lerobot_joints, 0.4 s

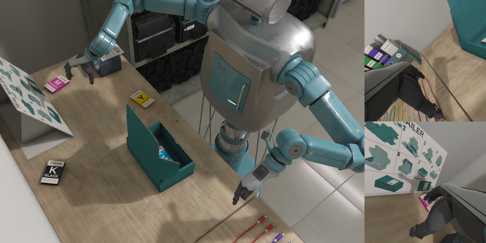R joints 93 58 -94 96 48 -84 96, 562 -401 139, 6 0 -100, 62 -78 4, 78, tips 15 0 124, 21 93 125, 4 94 125. L joints -9 71 26 134 62 -80 35, 390 381 174, 0 0 -100, -100 0 0, 62, tips 15 6 125, 15 -99 125, 6 -44 74. Torso joints 348. Base. Camera 919 648 1169, -42 -48 -77, -79 61 5
{"right_j1.pos": 92.9, "right_j2.pos": 57.6, "right_j3.pos": -93.8, "right_j4.pos": 96.3, "right_j5.pos": 48.3, "right_j6.pos": -83.6, "right_j7.pos": 95.9, "right_grip.pos": 81, "right_thumb_x.pos": 15.1, "right_thumb_y.pos": 0.5, "right_thumb_z.pos": 124.4, "right_index_x.pos": 21.4, "right_index_y.pos": 92.7, "right_index_z.pos": 125.5, "right_middle_x.pos": 3.9, "right_middle_y.pos": 93.7, "right_middle_z.pos": 125.2, "left_j1.pos": -9.1, "left_j2.pos": 71.0, "left_j3.pos": 25.6, "left_j4.pos": 134.2, "left_j5.pos": 62.1, "left_j6.pos": -79.6, "left_j7.pos": 34.7, "left_grip.pos": 65, "left_thumb_x.pos": 15.3, "left_thumb_y.pos": 5.6, "left_thumb_z.pos": 124.6, "left_index_x.pos": 15.0, "left_index_y.pos": -99.2, "left_index_z.pos": 125.3, "left_middle_x.pos": 6.3, "left_middle_y.pos": -43.7, "left_middle_z.pos": 74.1, "t1.pos": 348.3, "forward.pos": 0.0, "left.pos": 0.0, "turn_left.pos": 0.0}

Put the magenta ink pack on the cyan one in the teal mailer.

{"right_j1.pos": 87.8, "right_j2.pos": 53.5, "right_j3.pos": -92.2, "right_j4.pos": 71.8, "right_j5.pos": 48.0, "right_j6.pos": -75.6, "right_j7.pos": 94.8, "right_grip.pos": 81, "right_thumb_x.pos": 15.2, "right_thumb_y.pos": 0.3, "right_thumb_z.pos": 124.4, "right_index_x.pos": 21.3, "right_index_y.pos": 92.9, "right_index_z.pos": 125.5, "right_middle_x.pos": 4.0, "right_middle_y.pos": 93.9, "right_middle_z.pos": 125.2, "left_j1.pos": -9.2, "left_j2.pos": 71.0, "left_j3.pos": 25.4, "left_j4.pos": 134.2, "left_j5.pos": 61.9, "left_j6.pos": -79.4, "left_j7.pos": 34.7, "left_grip.pos": 64, "left_thumb_x.pos": 15.6, "left_thumb_y.pos": 4.7, "left_thumb_z.pos": 124.7, "left_index_x.pos": 15.1, "left_index_y.pos": -99.2, "left_index_z.pos": 125.3, "left_middle_x.pos": 6.3, "left_middle_y.pos": -43.7, "left_middle_z.pos": 74.0, "t1.pos": 349.0, "forward.pos": 0.0, "left.pos": 0.0, "turn_left.pos": 0.0}
